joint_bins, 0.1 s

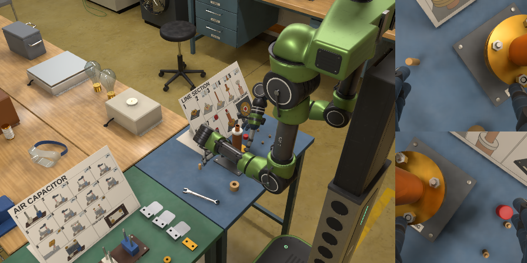R joints -7 -6 97 43 -100 55, 424 -79 952, 23 20 -95, 65 -76 0, 126, tips 0 -80 143, 12 74 146, -12 74 147. L joints -2 -6 97 42 -103 51, 425 106 953, 23 -21 -95, -65 -76 1, 126, tips 0 73 146, 12 -74 147, -12 -74 146. Torso joints 830. Base. Camera -353 1052 2200, 52 -54 -66, -74 -67 -4

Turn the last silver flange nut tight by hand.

125 126 130 128 130 131 254 128 128 128 128 128 128 128 128 128 125 125 132 128 130 131 251 128 129 128 128 128 128 128 128 128 128 128 128 128
